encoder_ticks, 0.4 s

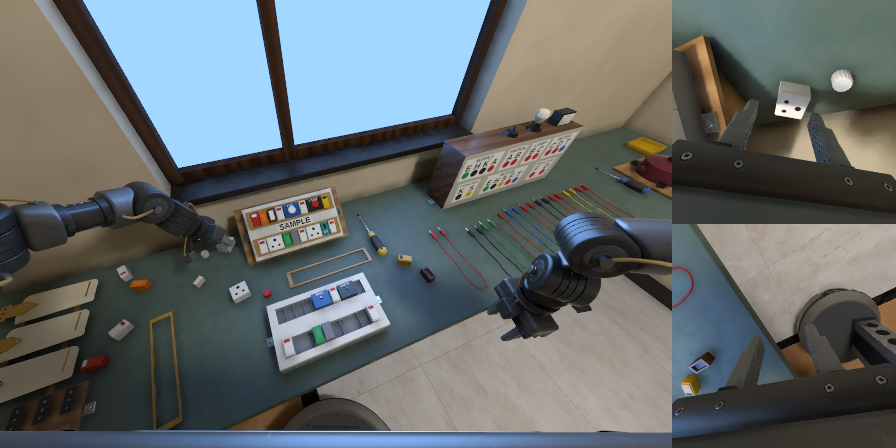R joints 95 63 -121 132 -68 -16 59, 342 -386 121, 0 0 -100, -99 -11 0, 50. L joints 78 48 -104 82 -44 -13 110, 626 382 71, 38 -8 -92, 20 98 0, 60. Torso joints 792. Base. Head 0 48. Camera 129 0 706, 67 0 -74, 0 -100 0
3125,2770,671,3549,1274,1866,2714,50,2937,2591,859,2981,1542,1901,3295,60,792,0,0,2048,2049,2594

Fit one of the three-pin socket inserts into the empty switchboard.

3124,2769,671,3548,1274,1866,2714,50,2916,2578,862,2929,1575,1905,3280,60,792,0,0,2048,2048,2594
